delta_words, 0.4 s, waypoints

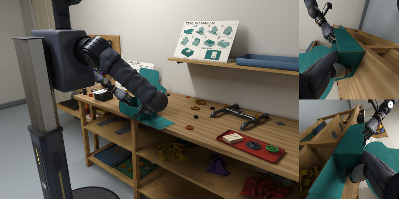R -7 570 1326, 48 76 45, -64 -5 76, 0, tips 15 38 122, 20 44 123, 6 45 124, -12 49 121, -27 51 109. L -174 562 1507, 48 78 40, -62 -1 78, 4, tips 15 -49 123, 21 -68 124, 4 -68 124, -12 -67 120, -28 -72 109. Base. Camera 1381, 0 33 94, 100 1 0

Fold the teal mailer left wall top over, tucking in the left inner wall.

R right 1 down 4 away 1 tipnear 1 ccw 1 tipleft 1t500497500i500502501m497503500r500503500l500503500 L right 2 down 2 near 7 cw 1 tipright 1 close 4t502471483i500510497m500505497r500503499l500499500 B500500500
